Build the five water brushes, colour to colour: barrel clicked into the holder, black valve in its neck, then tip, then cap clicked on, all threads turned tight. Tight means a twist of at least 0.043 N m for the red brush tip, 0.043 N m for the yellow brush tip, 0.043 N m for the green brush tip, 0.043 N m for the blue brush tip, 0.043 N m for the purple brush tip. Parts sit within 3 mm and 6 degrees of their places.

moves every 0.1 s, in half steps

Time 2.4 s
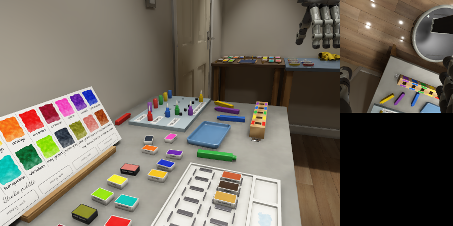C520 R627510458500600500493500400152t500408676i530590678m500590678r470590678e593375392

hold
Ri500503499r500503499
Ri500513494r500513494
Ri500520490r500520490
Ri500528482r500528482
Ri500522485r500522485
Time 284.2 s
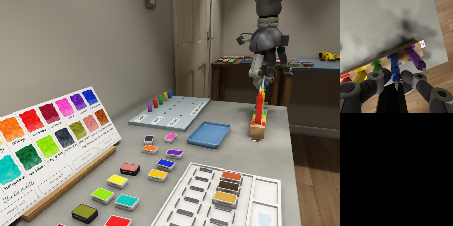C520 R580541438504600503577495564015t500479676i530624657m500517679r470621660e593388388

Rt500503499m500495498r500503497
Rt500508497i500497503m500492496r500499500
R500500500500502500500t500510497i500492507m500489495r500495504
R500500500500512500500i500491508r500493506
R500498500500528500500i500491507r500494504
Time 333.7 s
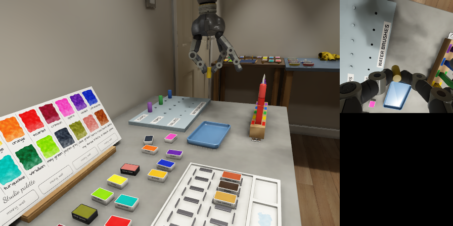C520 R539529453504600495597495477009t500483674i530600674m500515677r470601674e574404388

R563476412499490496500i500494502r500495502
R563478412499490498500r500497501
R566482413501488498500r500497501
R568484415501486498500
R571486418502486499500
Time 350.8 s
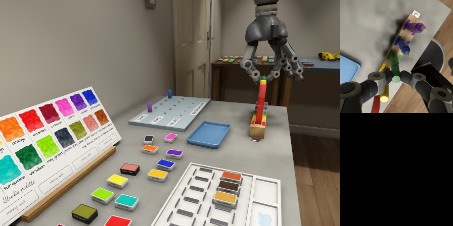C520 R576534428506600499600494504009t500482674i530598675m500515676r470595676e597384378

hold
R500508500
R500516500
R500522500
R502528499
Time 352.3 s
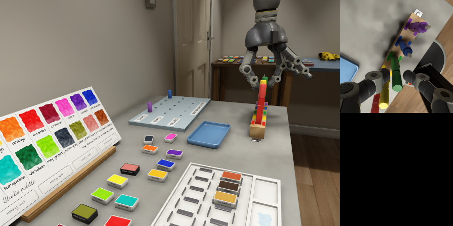C520 R575538428506600499600494505024t500475676i530624657m500523679r470624658e594386379

R501500502500502500500t500498500m500502500
R501500502500500500500
R500498500
R501488498m500499500
R501478498500502500500
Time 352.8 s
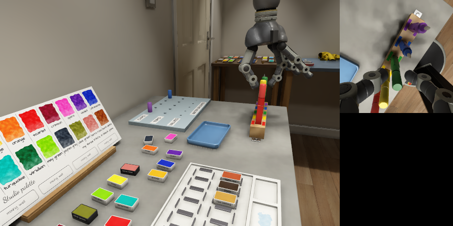C520 R576537428506600499600494505028t500473676i530625657m500525679r470625657e595385379

R502470499
R502468499
R502470499
R502476499502500499500
R500486500
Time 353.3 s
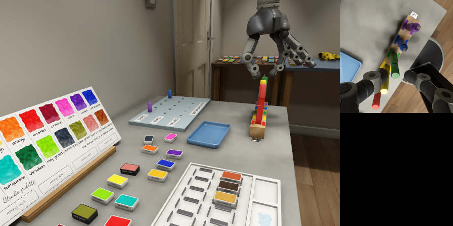C520 R576529428506600500600494504028t500473676i530625657m500524678r470625657e603381376

R499496498500500500500
hold
hold
R501510496
R502520493
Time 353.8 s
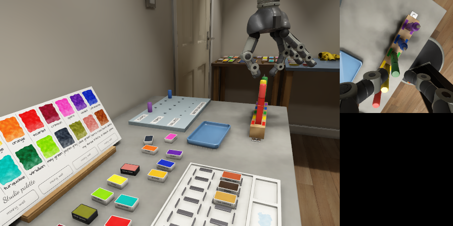C520 R576529427505600500600495504028t500473676i530625657m500524678r470625657e603381376

R503524495
R501522498
R499514498501500502500
R500504500
hold
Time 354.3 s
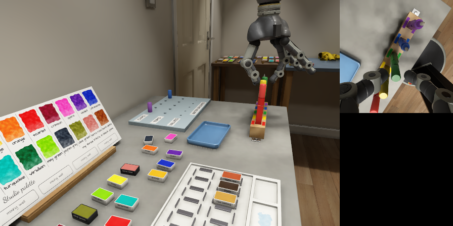C520 R576534426505600500600495504028t500473676i530625657m500524678r470625657e599383377

Rt500505500m500495500
Rt500506500m500494500
Rm500494500
Rt500506500m500494500
Rt500506500m500494500
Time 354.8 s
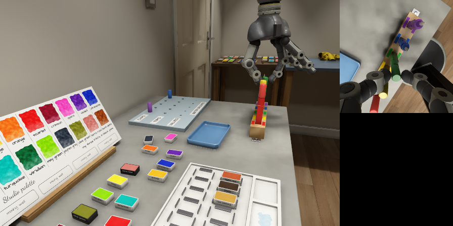C520 R576534426505600500600495504016t500479676i530625657m500518679r470625657e599383377

Rt500506500m500494500
Rt500511495i500497502m500482492r500497503
Rt500522489i500494505m500465480r500494505
Rt500531482i500493506m500453468r500493506
Rt500530483i500492506m500454470r500492506
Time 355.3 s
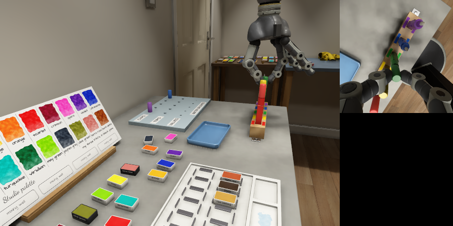C520 R576534426505600500600495504009t500482675i530620661m500515678r470620661e599383377

Rt500531483i500492506m500454470r500492506
Rt500530484i500492506m500453470r500492506
Ri500492505r500492505
Ri500492505r500492505
Ri500492505r500492505
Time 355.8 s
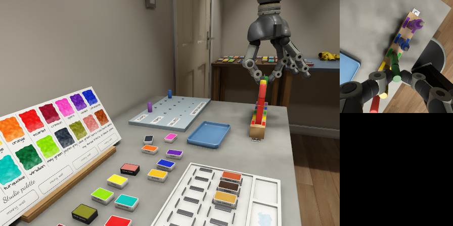C520 R576534426505600500600495504009t500483675i530607670m500515678r470608669e599383377

R499500502i500492505r500492505
R499500504i500492504r500492505
R498500507i500495502r500493504
R498502507i500497501
Ri500496501r500498501
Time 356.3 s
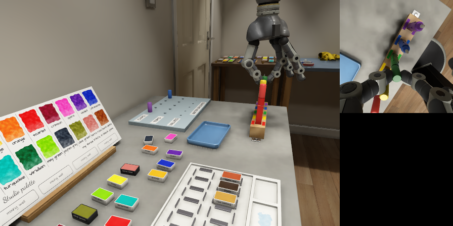C520 R576534427505600500600495504009t500483675i530598675m500515678r470598675e599383378

R500504500
R500510500
R500514500
R500514500
hold
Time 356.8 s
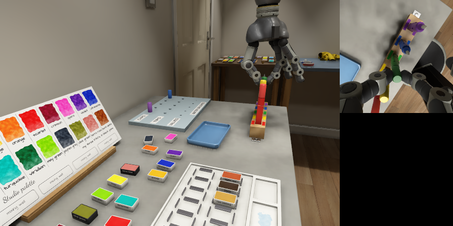C520 R576535427505600500600495504009t500484675i530594676m500516678r470597676e597384378

hold
R502506499
R502500499t500523489m500463480r500499500
R502500499500498500500t500508497m500486495r500499500
R500502500t500499500m500501500r500501500
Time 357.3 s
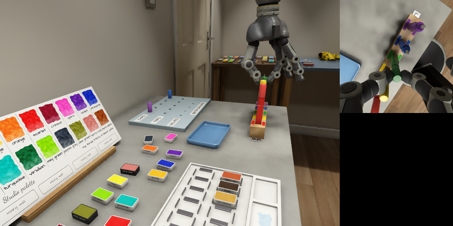C520 R576534427505600500600495505010t500483675i530594676m500516678r470596676e598384378

Rt500498500m500502500r500501500
R500498500500502500500t500497500m500502500
R502482499t500496500m500503500
R501464496500502500500t500493500i500513493m500506499r500513492
R489458470500506500500i500517491m500505499r500516491
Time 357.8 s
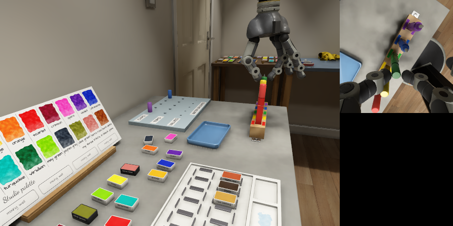C520 R576530427505600500600495504019t500478675i530596675m500521678r470599675e602382376

R475462443500510500500t500497501i500522488m500503500r500516490
R466480420500514500500i500515491r500514490
R466498414499516498500i500512491r500510492
R474512433499512498500i500507494r500509492
R483518457500508500500i500505496r500506495
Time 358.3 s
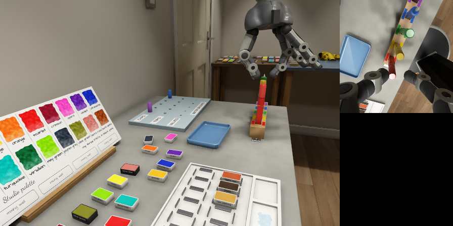C520 R568526408505600500599495492026t500475676i530618662m500524678r470621660e608380365

R492514481t500499500i500505496
Ri500504497
R500500500
hold
R500502500
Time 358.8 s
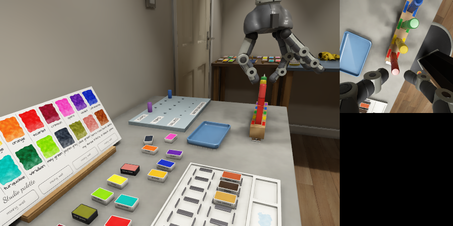C520 R567528405505600500599495490026t500474676i530624658m500524678r470625657e607380364

R500512500
R501524498498500501500
R501526498
R500522500
R502514499
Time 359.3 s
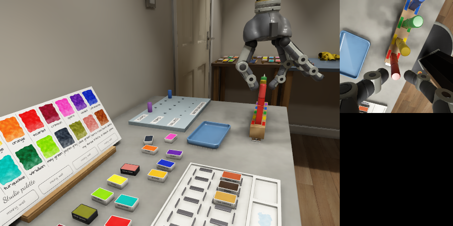C520 R567533405505600499599495490026t500474676i530624657m500524678r470625657e601383365

hold
hold
Rt500505500m500495500
hold
Rt500505500m500495500
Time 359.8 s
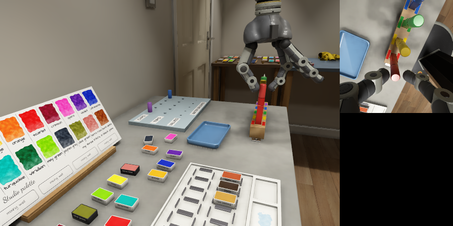C520 R567534405505600499599495490021t500477676i530624657m500521678r470625657e601383365

Rt500505500m500494500
Rt500501500m500495500
Rm500494500
Rt500502499m500498499
R500500500t500507498i500498502m500493497r500499501
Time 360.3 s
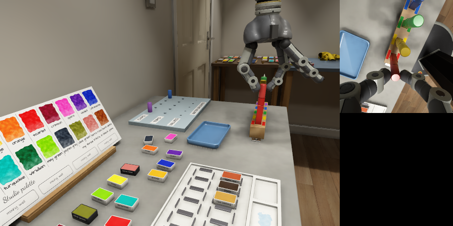C520 R567534405505600499599495490014t500479676i530624657m500516679r470625657e601383365

Rt500511496i500493506m500487494r500495504
Rt500514495m500483492r500491508
Rt500512495i500492506
Ri500492506m500483493r500492506
Ri500492506r500492506
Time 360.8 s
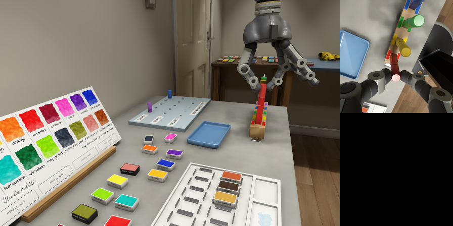C520 R567534405505600499599495490011t500481676i530614665m500515678r470614666e601383365

Ri500492505r500492506
Ri500492505r500492505
Rt500512496i500492505r500496503
Ri500492505
R498498501i500492505r500498501
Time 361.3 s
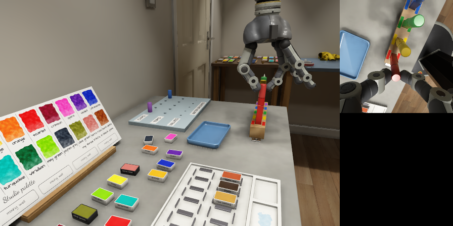C520 R567534405505600499599495490011t500481676i530602673m500515678r470607671e601383365

R496498501i500494503r500500499
R496498501
R496498501
Ri500498500
hold
Ri500498501
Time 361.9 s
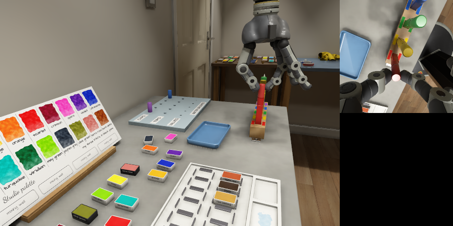C520 R566534405505600499599495490011t500481676i530595676m500515678r470602674e600383365

hold
Rt500509497m500487495r500505497
Rt500503499m500495498r500502499
R498498501500498500500t500499500i500500499m500501500r500501500
Rt500498500m500502500r500499500
R501496502500502500500t500497500m500503500
R502478501t500496500m500503500r500498501
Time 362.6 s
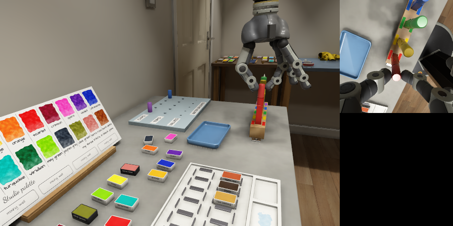C520 R566533406505600499599495490016t500479676i530595676m500518678r470601674e600383365

R495460504502498499500t500495500i500513494m500506500r500510494
R465458517505490496500i500522488m500505500r500516489
R431468533508482491500i500521488r500517488
R406488543509476487500t500498500i500516489m500502500r500513490
R401506544506474486500i500510492r500510492
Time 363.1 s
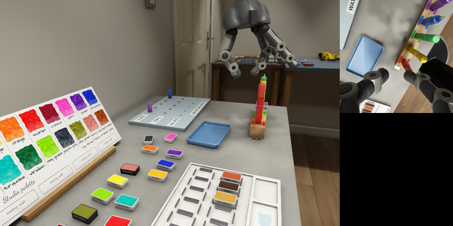C520 R553525412510599505599489502026t500474676i530618663m500524678r470618663e597386361

R402518544506476486500
R402528544505478488500i500503497
R404536541503478489500i500503497r500502498
R406540543502480491500i500504496r500501499
R409544546498484494500
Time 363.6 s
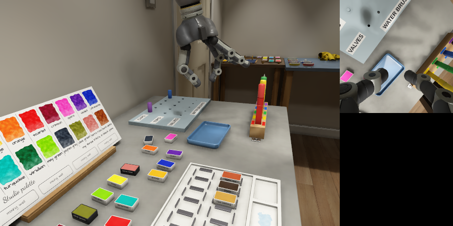C520 R526533424522597512594476522028t500473676i530621660m500524678r470623658e571407364

R412546549497488497500r500502498
R417546556496492501500i500503497
R420542561
R428536574496502507500
R437530584495506510500
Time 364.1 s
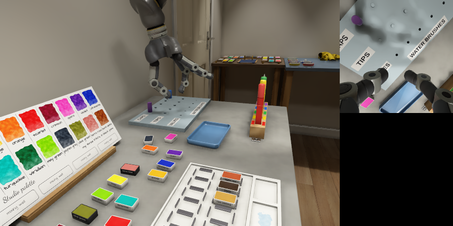C520 R503545440523597510593475529028t500473676i530620661m500524678r470623659e556430381

R450524597495512512500i500503497
R462518603496516514500
R476512607496518514500
R490506612498520515500i500503497
R503504614498524515500
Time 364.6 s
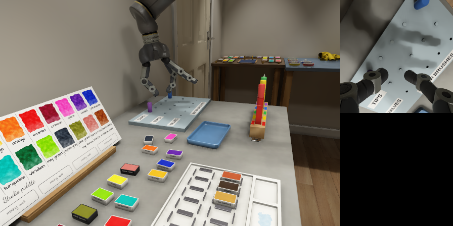C520 R494550468515599503598485515028t500473676i530619662m500524678r470623659e555447406

R513502613500524513500i500503497
R525502611499526511500i500507494
R531502603499526511500i500507494
R529502583500520508500
R522500558500514506500
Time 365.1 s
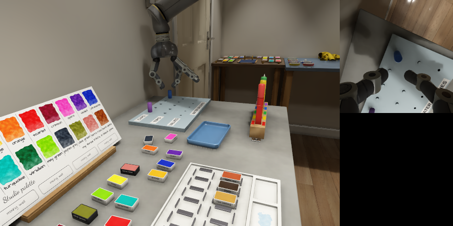C520 R500551496506600499600493493028t500473676i530624658m500524678r470623659e563458427

R511500528
hold
hold
R500510500502500499500
R500524500
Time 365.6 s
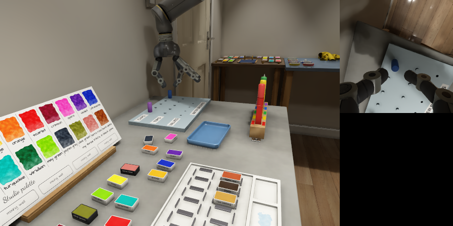C520 R502552499505600499599495490028t500473676i530625657m500524678r470623659e564460430

R500532500502500499500
R500534500t500501499m500499499r500502498
R500526500t500507498i500499501m500490497r500501499
R500516500t500503500i500500499m500497500r500502498
R500506500t500508497i500498501m500488496r500501499
